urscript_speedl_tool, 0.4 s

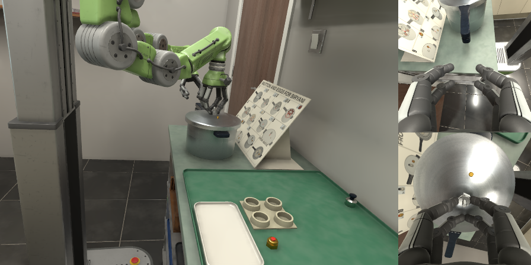R 73 244 980, 0 100 0, -86 0 -51, 18, tips 18 -17 146, 18 17 146, -18 6 142, -18 -6 142. L -6 257 1309, 24 74 -63, -97 14 -21, 40, tips 18 28 147, 18 -28 147, -18 -28 146, -18 28 146. Base. Camera 409, 3 33 94, 99 -10 0

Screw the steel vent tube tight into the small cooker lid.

speedl(in_tool([0.014, -0.033, 0.000, 0.00, 0.00, 2.12]), a=5) # right
rq_move(249) # right
set_thumb([0.000, 0.000, 0.000]) # right
set_index([0.000, 0.000, 0.000]) # right
set_middle([0.000, 0.000, 0.000]) # right
set_ring([0.000, 0.000, 0.000]) # right
speedl(in_tool([0.000, 0.000, 0.000, 0.00, 0.00, 0.00]), a=5) # left
rq_move(174) # left
set_thumb([0.000, 0.000, 0.000]) # left
set_index([0.000, 0.000, 0.000]) # left
set_middle([0.000, 0.000, 0.000]) # left
set_ring([0.000, 0.000, 0.000]) # left
set_base([0.000, 0.000, 0.000])
